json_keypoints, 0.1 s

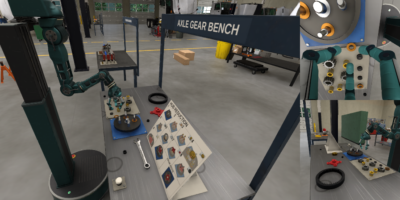R 370 -108 111, 0 0 -100, -80 60 0, 44, tips 0 -30 152, 26 15 153, -26 15 152. Base. Camera 274 -1100 708, 30 82 -49, 94 -33 2
{"arm": {"points": [370.9, -107.9, 231.3, 396.0, -127.3, 111.2, 344.7, -89.2, 111.4], "thumb": [0.0, -30.4, 152.3], "index": [26.2, 15.2, 152.5], "middle": [-26.0, 15.0, 152.4]}, "base": [0.0, 0.0, 0.000]}

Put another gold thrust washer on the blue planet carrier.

{"arm": {"points": [370.2, -84.5, 198.3, 399.0, -99.5, 78.1, 340.5, -68.4, 78.4], "thumb": [0.0, -31.1, 152.3], "index": [27.5, 15.8, 152.5], "middle": [-27.3, 15.7, 152.4]}}
